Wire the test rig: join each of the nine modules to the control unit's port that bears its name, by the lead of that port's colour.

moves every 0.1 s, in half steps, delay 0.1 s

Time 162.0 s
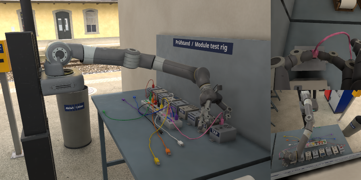C517 R601615492520566428405497470009t500481656i530595676m500513659r470603673e492544558

Rt500508496i500496501m500485491
Ri500501499r500506496
Ri500505498r500508495
hold
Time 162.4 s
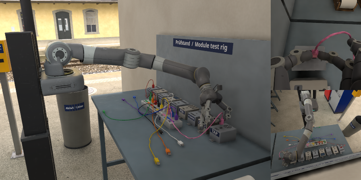C517 R601614493521566428405497470010t500480656i530589678m500513659r470599676e492544558

hold
R500502500496498500500
R500506500494498500500
R500508502i500502499r500505497
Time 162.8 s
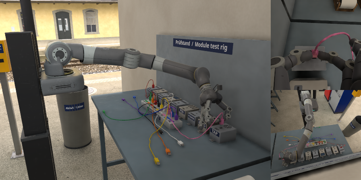C517 R601614492521566428405497470010t500480656i530593677m500513659r470602674e492544558

R500506500498500500500
R500508500
R500508500
R500508500
